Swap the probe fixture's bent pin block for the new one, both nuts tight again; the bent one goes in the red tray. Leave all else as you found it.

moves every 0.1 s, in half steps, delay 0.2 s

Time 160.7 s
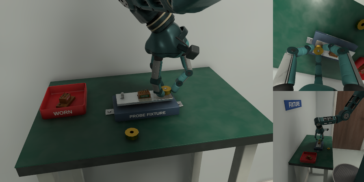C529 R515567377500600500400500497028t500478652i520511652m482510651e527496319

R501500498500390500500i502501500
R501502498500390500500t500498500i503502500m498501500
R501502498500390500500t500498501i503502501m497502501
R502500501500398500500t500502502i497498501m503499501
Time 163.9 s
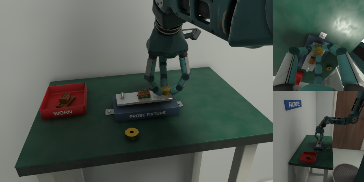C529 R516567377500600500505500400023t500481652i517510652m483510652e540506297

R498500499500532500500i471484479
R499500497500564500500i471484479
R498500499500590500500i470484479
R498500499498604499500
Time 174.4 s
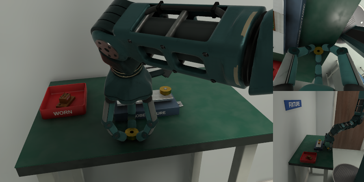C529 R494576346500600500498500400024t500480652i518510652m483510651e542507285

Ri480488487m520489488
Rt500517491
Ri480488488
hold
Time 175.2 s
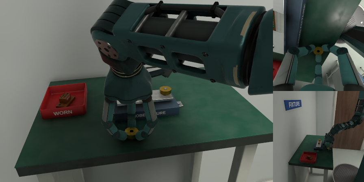C529 R494576346500600500498500400023t500480651i517510651m483510651e542507285

R498438506500496500500
R495438526500490500500
R490450548500480500500
R484470576500468500500i481487488m519488489
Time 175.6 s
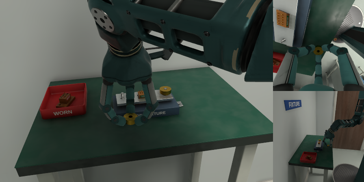C529 R493564348500600500502500400023t500480651i517510651m483510651e542507286

R481488595500460500500i481487488m518488489
R481500591500462500500i481487488m518488489
R486506572500470500500i481487488m518488489
R492508545502480501500i481487488m518488489
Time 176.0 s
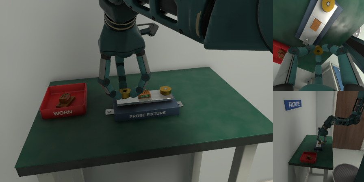C529 R490560364500600499524499403023t500480651i517510651m483510651e536506294

R497506519502490501500i481487488m518488489
Ri481487488m518488489
R500500500i481487488m518488489
Ri481487488m518487489
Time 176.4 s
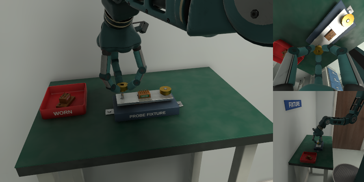C529 R489562373500600500537499407023t500480651i517510651m483510651e532504302

Ri481487488m518487489
Ri481487488m518487489
Ri481487488m518487489
Ri481487488m518487489
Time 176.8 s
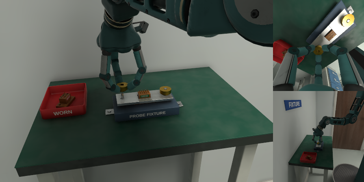C529 R488562373500600500536500407023t500480651i517510651m483510651e532504302

Ri481486488m518487489
Rt500518490i480486487m519486488
R498504499t500519490i479485486m520486487
R499506497i479485486m520486487
R499508497i479485486m520486487
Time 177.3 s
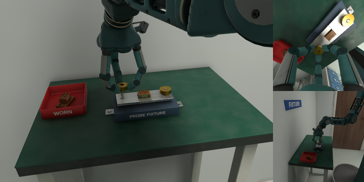C529 R488562373500600500536500407023t500480651i517510651m483510651e532504302

R500508500i479485486m520486487
R500508500i479485486m520485487
R500508500i479485486m520485487
Ri479485486m520485487
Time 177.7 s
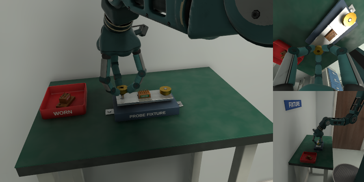C529 R488564372500600500536500407023t500480651i517510651m483510651e532504302

Ri479484486m520485487
Ri479484486m520485487
Ri479484486m519485487
Rt500521488i477483483m522484485
R500504500500510500500t500523487i475482482m523483484
R500508500500520500500i475482482m524483483
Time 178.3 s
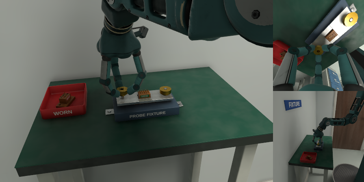C529 R488564372500600500536500407023t500480651i517510651m483510651e532504302

R500508500502528501500i475482482m524482483
R500506500502538501500i475482482m524482483
R500504500500566500500i475482482m524482483
R500504500498594499500i475482482m524482483
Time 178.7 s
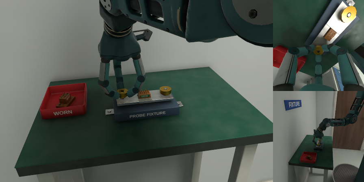C529 R488566372500600500516500401022t500481651i517510651m483510651e531503302

R500504500498608499500i475482482m524482483
R500504500500610500500i475482482m524482483
R500504500500610500500i475481482m524482483
R500504500498608499500t500518491i481486487m518486488
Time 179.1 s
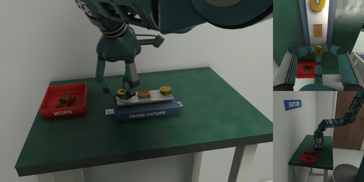C529 R488566372500600500444500417022t500481651i517510651m483510651e522499309

R500504500498606499500t500506498i493495497m507495497
R500502500497590501500t500499500i501500500m499500500
R500502500497526501500t500499500
R500502500497458501500t500499500i501501500m499501500
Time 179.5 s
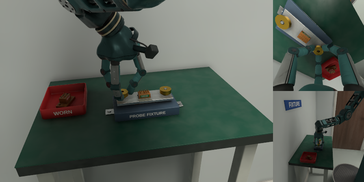C529 R488566372500600501402500478025t500479652i518510651m483510651e512490320

R501502498499414502500t500498500i501501500m498501500
R501500498500396500500t500497499i502501499m497502500
R501498498500390500500t500497499
R500498500500390500500t500498500i502501500m498501500
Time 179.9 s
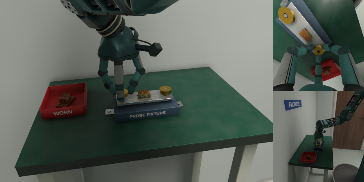C529 R488566372500600500426500432030t500476651i520512651m481511651e518496312

R502500501502390501500t500498501i503501501m497502501
R501498498502392501500t500499502i501500502m500500502
R503498499500404500500t500506501i495497501m505497501
R502498501502426501500t500511500i491495500m510494500
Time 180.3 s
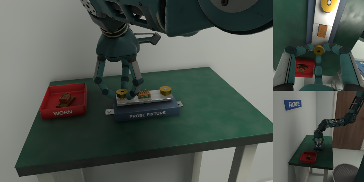C529 R488566372500600500490500401035t500474652i522513651m478513652e526502305

R502500501502486501500t500512500i490494500m509495500
R500500500500548500500t500505497i492495496m509495495
R500502500498586499500t500514491i481489487m521488486
R500504500498604499500t500523485i471483478m530483477
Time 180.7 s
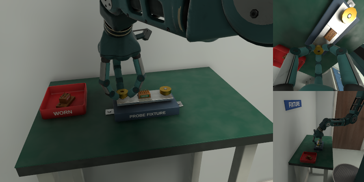C529 R488565372500600500514500401025t500480654i518510654m482510654e530503302

R500500500500610500500
R499498502500612500500
R501498503501612498500i473484481m528484480
R502498501501608498500t500518491i479488487m522487486
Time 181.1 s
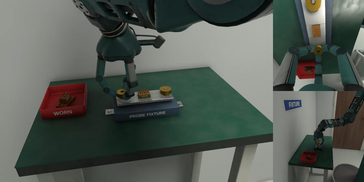C529 R488566372499600499438499422022t500480652i517510651m484509652e521498310

R502498501500596500500t500506497i492495496m508495496
R502498501500574500500t500499500i501500500m499500500
R502498501498514499500t500499500
R500498500497454501500t500498500i501500500m499501500
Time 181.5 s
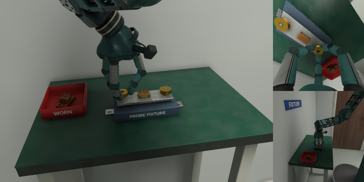C529 R488566372500600501402500480025t500479652i518510652m483510652e512490320

R500500500499414502500t500498500i501500500m499501500
R501500498502396501500t500495500i504502500m495503500
R501500498502390501500t500494500i505503500m495503500
R501500498500388500500t500496500m495503500
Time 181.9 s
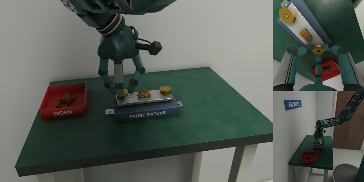C529 R488566372500600499426500433031t500476652i520512652m480511652e518496312

R502500501500390500500i502501500
R502500501502392501500t500502500i498499500m502499500
R503500499502404501500t500508500i492496500m508495500
R502500501502426501500t500511500i490494500m510494500
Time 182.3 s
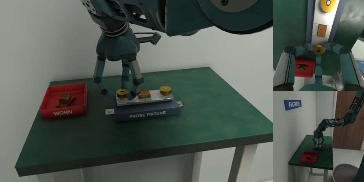C529 R488566372500600499490499401040t500472652i524514652m476514652e526502305

R500500500502486501500t500511500i490494500m510494500
R500500500500548500500t500500499i497498498m503498498
R500502500498586499500t500509494i485492490m515491490
R500504500498604499500t500519489i475485482m525486482
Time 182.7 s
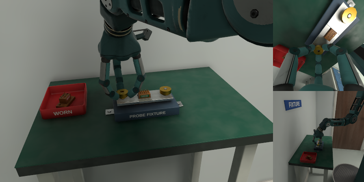C529 R488566372500600500513500401025t500479653i518510654m482510654e530503302

R499500502501610498500t500523487i472484480m529483479
R501498503501610498500m527484480
R501498503500612500500m527484481
R501498503500610500500t500517491i479488487m521488487
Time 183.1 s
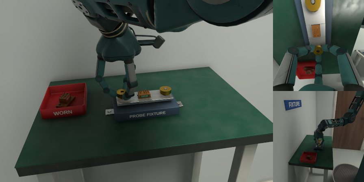C529 R488566372500600500438500421022t500480651i516509651m484509651e521498310

R502498501500598500500t500506498i492496497m508495497
R502498501500574500500t500499500i501500500m499500500
R502498501498514499500t500499500
R502500501498452499500t500498499i501501499m499501499
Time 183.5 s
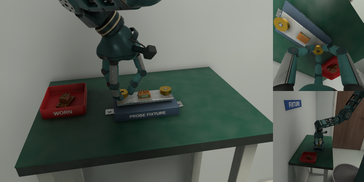C529 R488566372500600501403500475024t500479652i517510652m483510652e514492318

R501500498499414502500t500498499i501500499m499501499
R501500498499396502500t500495500i503502499m495503500
R501500498500390500500t500495501i504503500m494503501
R501500498502388501500t500497501
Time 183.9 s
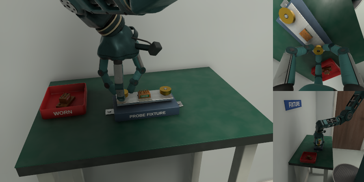C529 R488566372500600499426500433030t500475651i520512651m481511651e518496313

R500500500502388501500t500499501i503502501
R500500500500392500500t500501501i499500501m501499501
R502500501500404500500t500507501i494496501m507496501
R502500501502426501500t500512500i490494500m510494500
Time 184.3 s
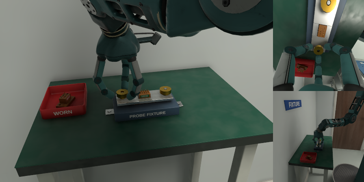C529 R488566372501600499500499400039t500472652i524514652m477514652e529503303

R502500501502486501500t500512500i489494500m510494500
R502500501500548500500t500505497i493496496m508495496
R500502500498586499500t500513492i481489488m520488487
R500502500500604500500t500522486i472484479m530483478
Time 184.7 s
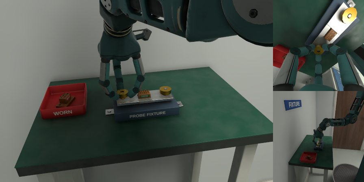C529 R488566372500600500513500401025t500480654i518510654m482510654e530503302

R500500500500610500500t500524486i471483479m530483477
R500498500500612500500i472484480m529483478
R502498501501612498500m529483479
R502498501501608498500t500518491i479488487m522487486
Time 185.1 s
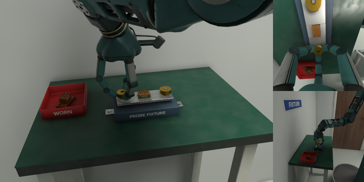C529 R488566372500600499447499415022t500480652i517510652m484509652e524500307

R502498501500596500500t500506497i492495496m508495496
R502498501498580499500t500499500i501500500m499500500
R502498501498548499500t500499500
Rt500498500i501501500m499500500
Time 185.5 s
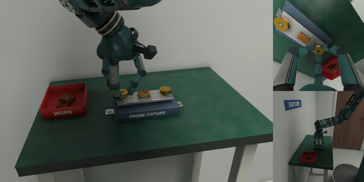C529 R488566372500600500402500482025t500479652i518510652m483510653e512489321

Rt500498500i501501500m499501500
Rt500495500i504502500m495503500
Rt500495500i505503500m493504499
Rm495503499
